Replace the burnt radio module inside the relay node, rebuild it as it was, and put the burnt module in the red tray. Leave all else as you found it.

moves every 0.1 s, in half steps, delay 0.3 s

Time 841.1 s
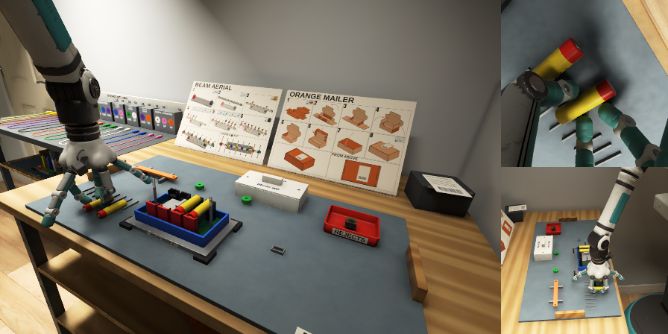C522 R414577375500600500413500549029t500478646i613464629m513518647r487518647l387464629e423434313

hold
Rt500503501m498497500r503497500
Rt500504501m497496500r503495500
Rt500505500m497496500r503495500
Rt500506499m496495499r504495499
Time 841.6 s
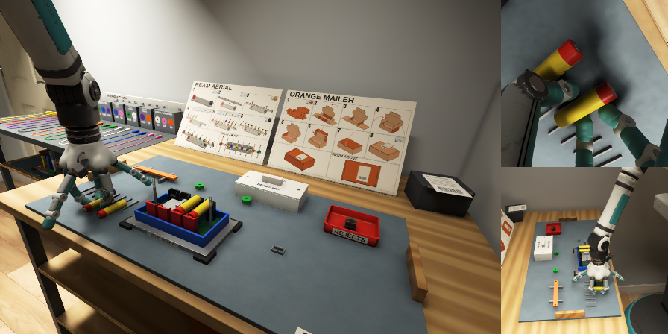C522 R414578375500600500413500549029t500478646i613464629m513518647r487518647l387464629e423434313

Rt500506499m496495499r504495499
Rt500502499m499499499r501498499
Rt500505497i499500501m498496497r502496497l502500502
Rt500509494i497501503m497493495r504493495l504501504
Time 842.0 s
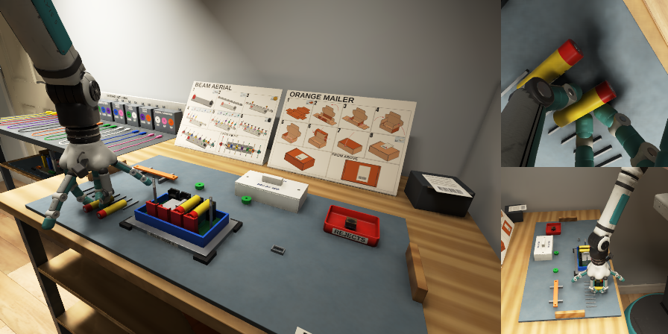C522 R414578375500600500413500549018t500483647i613464629m510514647r490514647l387464629e423434313

Rt500511494i495502505m496492496r505492495l506502505
Ri494502505l506502505
R501494497i494502505r504492496l506502505
R501488497i494502505r503492496l506502505
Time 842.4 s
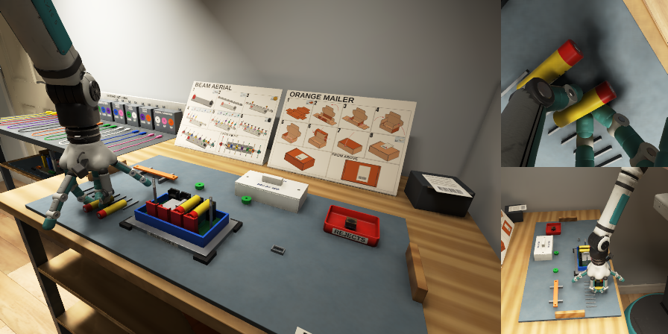C522 R414578375500600500413500549016t500483646i611464630m509513646r491513646l389464631e423434313

R501478497i494502504l506502504
R503466497i494502504m497493496l506502504
R507460497i493502504r502492496l507502504
R513462495499500498500i493502504l507502504
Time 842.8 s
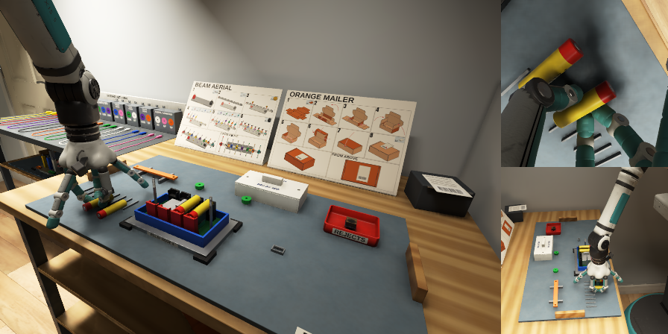C522 R414577375500600500413500549016t500484646i604466637m509513646r492513646l397467637e423434313

R529462491498498494500i493502504l507502504
R548456486494498489500t500510495i494502503m498493496l507502504
R569446480490498485500i495502503
R589438475488498481500
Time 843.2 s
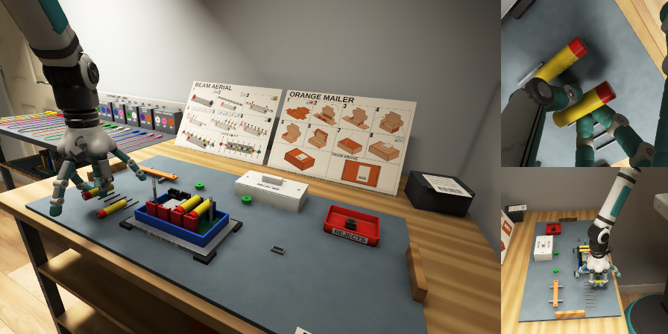C522 R416569374501600499413502549016t500483646i596469641m509513646r491513646l405469642e424429309

R598434471490496478500
R603434472489496476500
R603446472487496477500
R599466473487498477500
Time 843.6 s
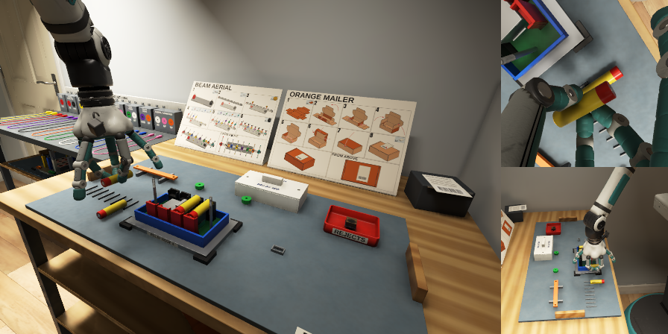C522 R433557370513599493413515547016t500483647i590471645m509513646r491513646l410471645e428422304

R585500476490498478500i499500500m499492496r501492496
R568536481492498484500
R546552485494498489500
R524546491497498493500
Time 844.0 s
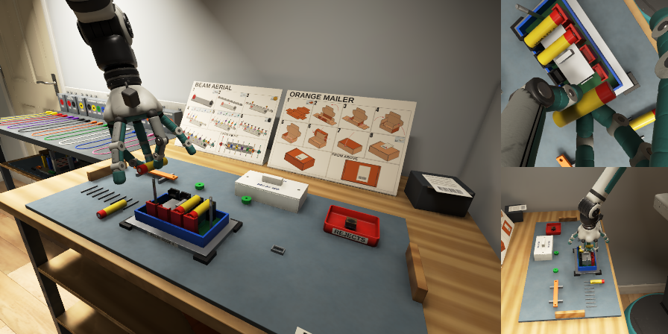C522 R455547364529594485416533543016t500483647i590471645m509513646r491513646l411471645e434418300

R509532495
R503524497
R501516497
R501510497t500511494m500493497
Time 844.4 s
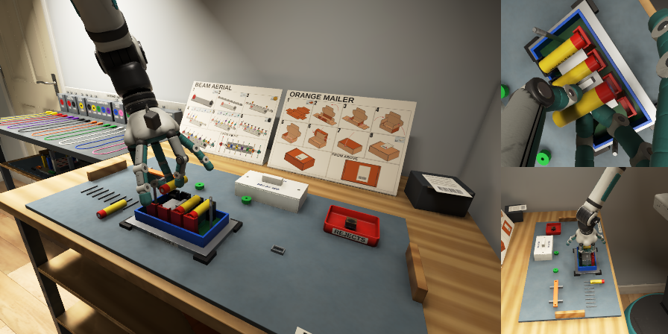C522 R463557362536591482418541540016t500483647i589471645m509513646r491512646l411471645e437423305

R501504497
hold
hold
R499504498504500499500
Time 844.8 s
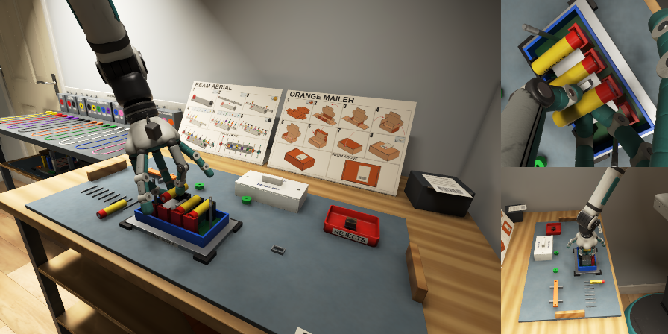C522 R464561362537591482418541540016t500483647i589471645m509513646r491512646l411471645e437426307

R497508499507500497500m500492497r500492497
R497508499
R500506500
R502504499
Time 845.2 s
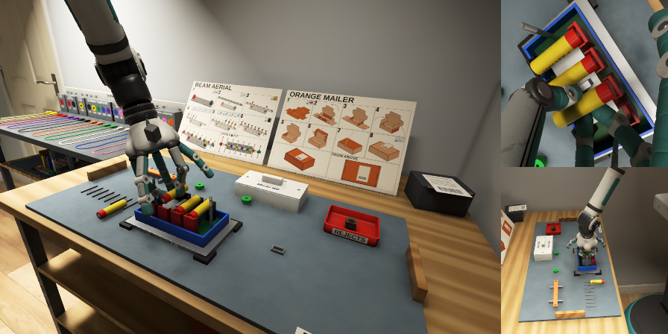C522 R463562362537591483418541541016t500483647i589471645m509513646r491513646l411471645e437426307

R503504497
R503502497
R502500499
R503500501
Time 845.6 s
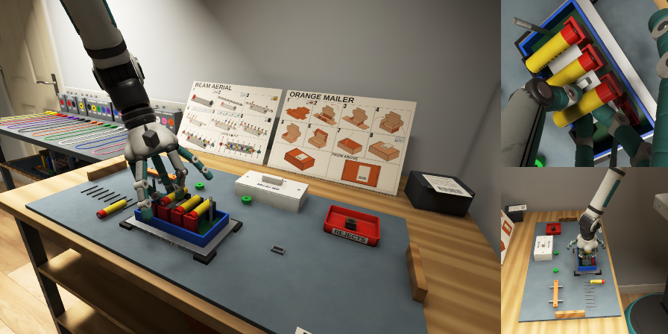C522 R463563362538591485419541542016t500483647i589471645m509513646r491513646l411471645e436426308

hold
R502502499
R501504497
R501504497
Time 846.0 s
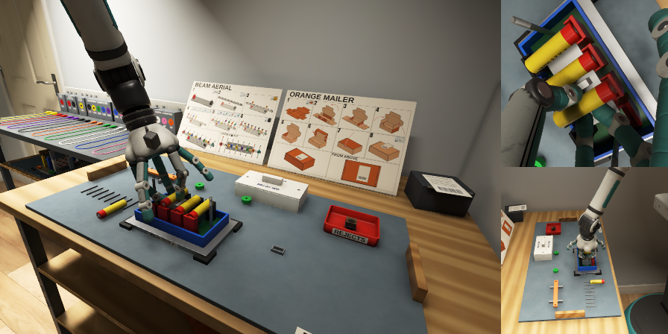C522 R463564362538591485419541542016t500483647i589471645m510513646r491513646l411471645e437427308

R501506497
hold
hold
Rr499492497
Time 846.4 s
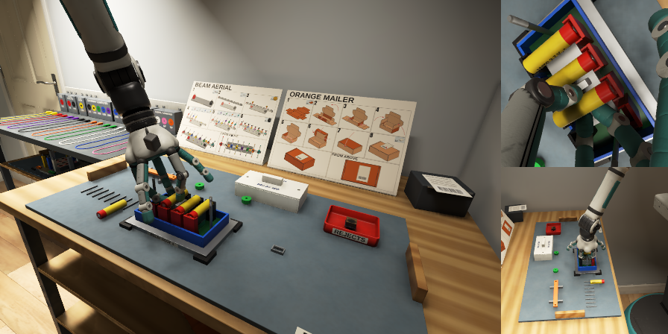C522 R463565362538591485419541542016t500483647i589471645m510512646r491512646l411471645e437427309

hold
Rt500509495m500495498r500495498
R501500497t500503498m500498499r500498499
Rt500499500m500501500r500501500
Rm501501500
Rr499501500
Rt500500499m501501500
R501496497t500497500i502499499m502503500r497503500l498500499
R501492497t500496500m502503500r497503500
R501484497t500497500i503499499m502502500l497499499
R501472497t500499500i511497494m501502501r498502501l488496493
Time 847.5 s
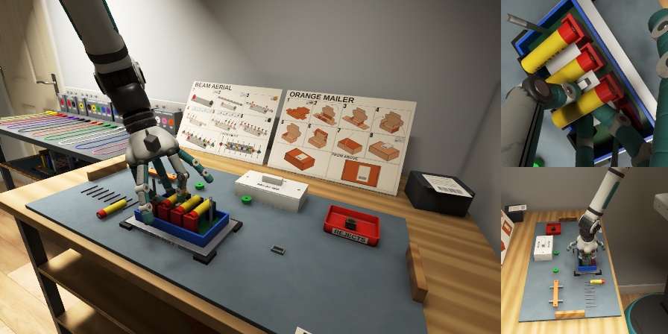C522 R463565362538591485419541542020t500480647i589471645m510514646r491514646l411471645e436428309

R501462497t500501500i513496492l487495492
R501452497i513496492l488496492
R499446498i511496492l490497492
R492452501501500504500i509497493r500501500l492497493
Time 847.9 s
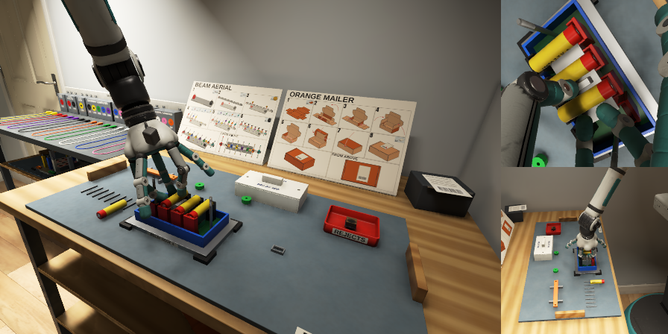C522 R463561362538591485419540542027t500477647i596469641m512517646r488517646l403469641e436426307

R479464501503500507500i506498494l493498494
R459472505505500513500
R437482509507500519500i502499498
R420514513509500524500
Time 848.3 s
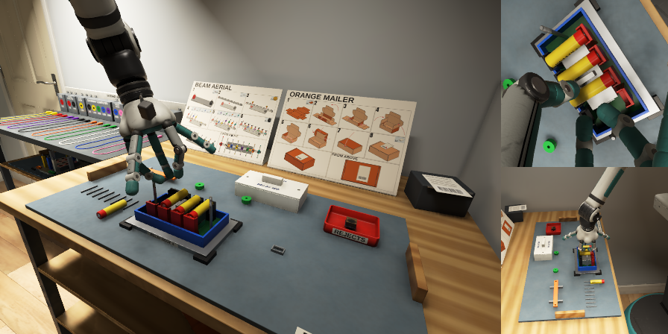C522 R462551363536592486418539542027t500478647i610464632m512517647r487517647l390464632e436420302

R409548515511500530500
R409568515511498530500
R415574513513498527500
R431566509511500524500
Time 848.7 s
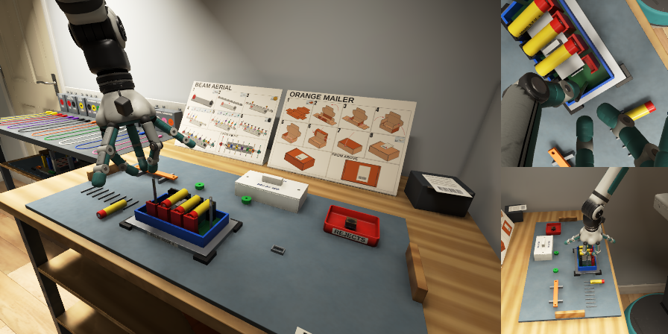C522 R446552366522597491413523544027t500478647i613463629m512517647r487518647l387464629e433417299

R451550506507500519500
R474534504504500511500
R489522500
R497514497
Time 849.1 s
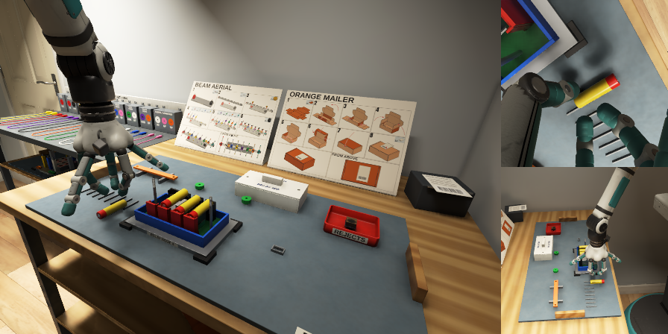C522 R428566369504600499410504544027t500478647i612463629m512517647r487518647l387464629e430423305

R501508497
hold
hold
R501498497
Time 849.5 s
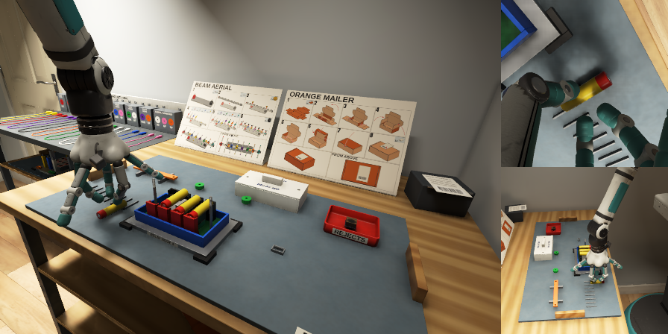C522 R425571369501600500410501544027t500478647i612463629m512517647r487518647l387464629e429427308

hold
R501500497
R500508500
R498516501
R497522499
R499522498
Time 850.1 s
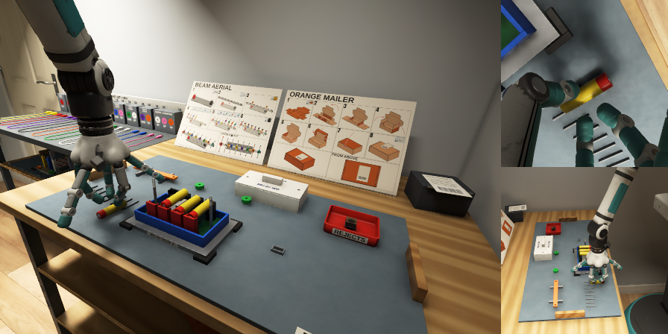C522 R425572370500600500410500544027t500478647i612463629m512517647r487518647l387464629e429427309

R501516497
R502510499
hold
hold
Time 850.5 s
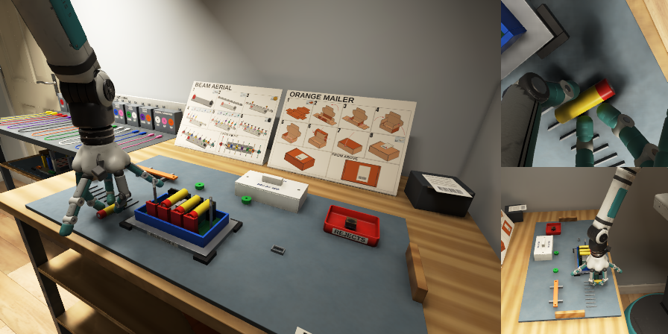C522 R425577370500600500410501544027t500478647i612463629m512517647r487518647l387464629e429430311

hold
Rt500504500m498497500r502497500
Rt500505500m497496500r503495500
Rt500506500m497496500
Rt500506500m497495500r503495500
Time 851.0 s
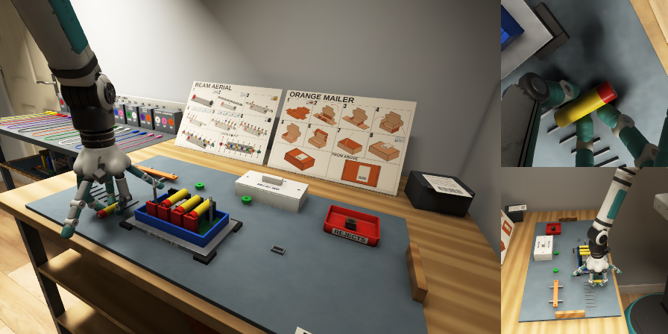C522 R425578370500600500410500544027t500478647i612463629m512517647r487518647l387464629e429431312

Rt500502499m499498499r501498499
Rt500505497i498501502m497496497r503496497l501500501
Rt500509494i494502505m495493495r505493495l504501504
Rt500511494i494502505m495492495r505493495l507502506
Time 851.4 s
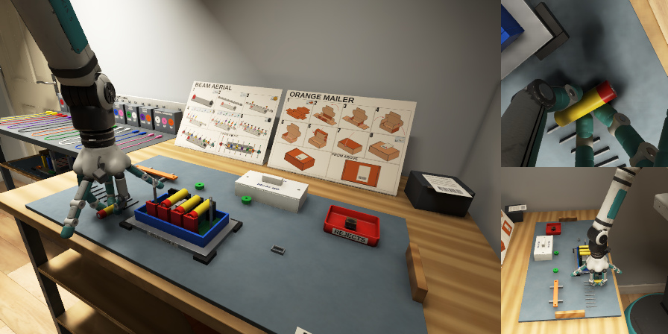C522 R425578370500600500410500544018t500483648i612463629m510514648r490514648l387464629e429431312

R501494497i494502505r504493496l507502506
R501488497i494502505r504492496l506502505
R501480497i494502505m496492496l506502505
R501470497i494502504l506502504
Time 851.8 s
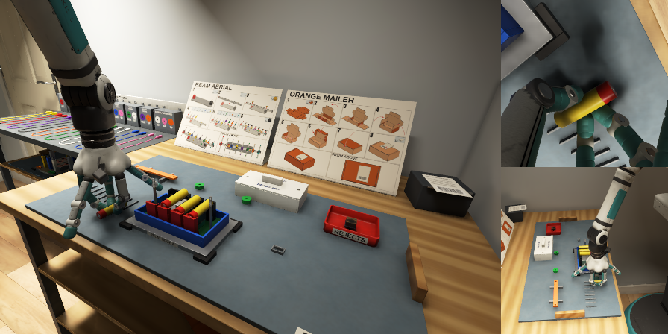C522 R425578370500600500410500544016t500484647i607465634m509513646r492514646l392465634e429431312

R507460497499500498500i494502504r503492496l504501503
R518456495498500494500i494502504m497492496l503501502
R536444495492500486500i493502504r502492496l503501502
R557428491487500477500l501500501
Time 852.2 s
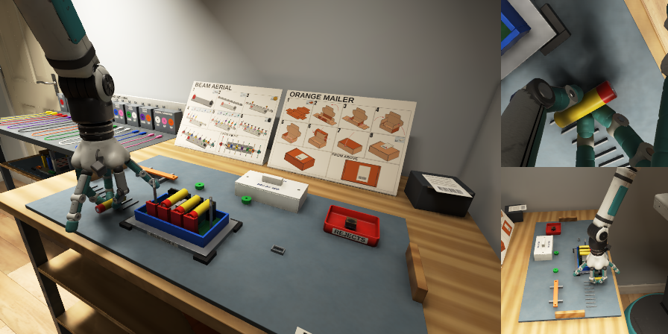C522 R425573370501600500410501544016t500484647i600467639m509513646r492513646l400467639e429429310

R573414489484500470500l501500501
R587408488484500463500i497501502
R587426488484500463500i497501501l499500499
R577456490483502468500
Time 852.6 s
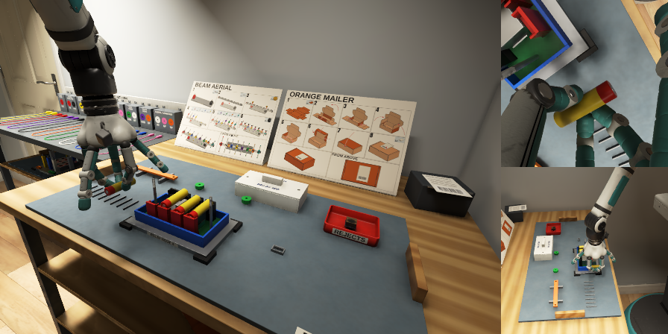C522 R435560368513599493411515543016t500484647i593470643m509513646r491513646l401468641e430423305

R557486493487502473500
R536508495493500481500i499501500m498491495l497499498
R519524495496500491500
R509536495
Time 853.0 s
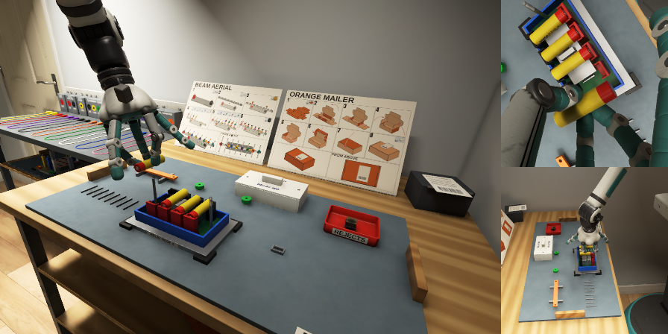C522 R453547366537591482418541541016t500484647i590471645m509513646r491513646l404469642e431420302

R503542497
R501538497
R501532497m498491496r501492496
R501524497
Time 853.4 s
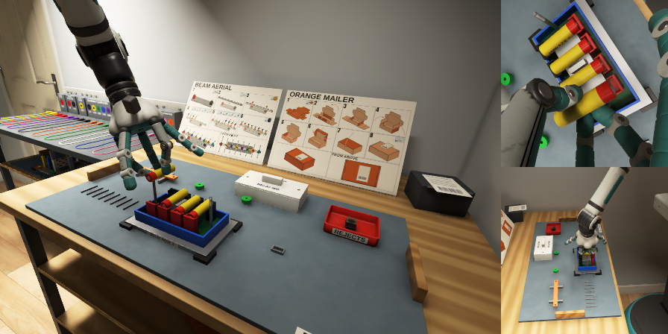C522 R456553366542588479421547540016t500484647i589471645m509513646r491513646l403468642e432424306

R501518497
R499510498
R501504497
hold
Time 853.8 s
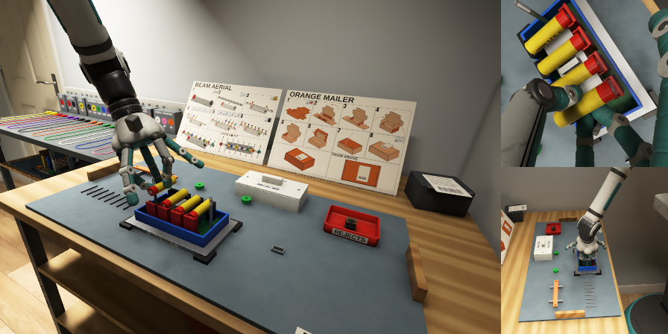C522 R456560366542588479421547540016t500484647i589471645m509513646r491513646l402468642e431428310

hold
hold
R499502498502500499500t500511494m499491496r500492497
R499508498504500499500
R499508498
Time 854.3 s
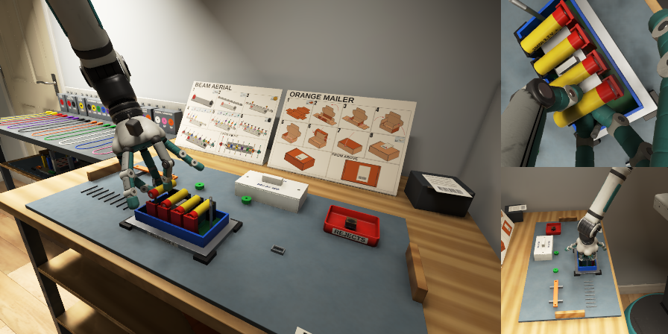C522 R456561366542588480421547540016t500484647i589471645m509513646r491513646l402468642e431429310

R502506499
R502504499
R501504497
R501502497
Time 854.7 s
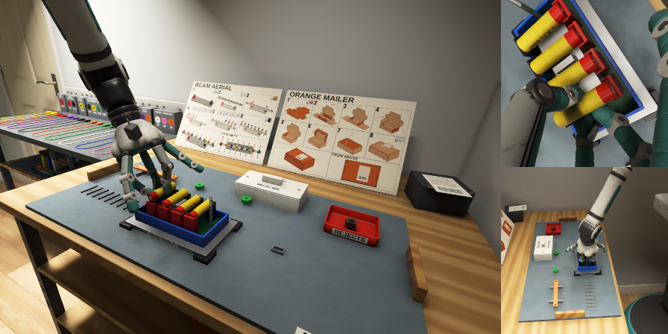C522 R456563366543588481421547540016t500484647i589471645m509513646r491513646l402468642e431430311

R502500499
R503500501
hold
R501502497
